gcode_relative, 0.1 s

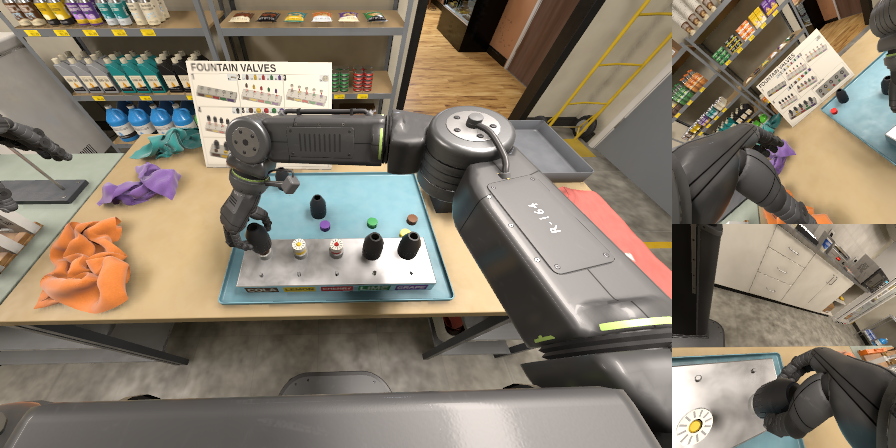R 403 155 124, 11 -13 -99, -65 74 -17, 38, tips 12 14 104, 20 64 105, 6 64 105, -8 36 47, -18 35 42. L 382 402 307, 0 0 -100, -100 0 0, 81, tips 13 10 103, 18 -89 104, 3 -89 105, -11 -90 102, -24 -88 86. Base. Head -1 53. Camera 127 1 528, 60 -2 -80, -2 -100 0

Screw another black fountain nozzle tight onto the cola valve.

T1 G91 G1 X-0.2 Y-0.1 Z-8.0 A0.2 B0.1 C0.0 S22.4
